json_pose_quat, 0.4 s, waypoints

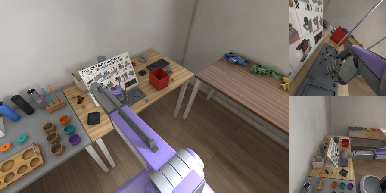R 719 -103 91, -2 -22 -98, -6 -97 22, 41, tips 14 16 122, 24 71 123, 6 73 122, -8 29 64, -17 31 56. Base. Camera 22 128 894, 55 -36 -75, -55 -84 0
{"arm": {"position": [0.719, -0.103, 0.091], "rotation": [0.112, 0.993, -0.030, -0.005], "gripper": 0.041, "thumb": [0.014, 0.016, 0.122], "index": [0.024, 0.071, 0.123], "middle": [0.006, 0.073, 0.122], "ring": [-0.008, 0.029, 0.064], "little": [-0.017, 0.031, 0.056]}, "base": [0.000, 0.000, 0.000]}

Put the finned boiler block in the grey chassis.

{"arm": {"position": [0.719, -0.103, 0.066], "gripper": 0.026, "thumb": [0.016, 0.028, 0.119], "index": [0.023, 0.062, 0.122], "middle": [0.006, 0.069, 0.122], "ring": [-0.008, 0.029, 0.063], "little": [-0.016, 0.030, 0.058]}}
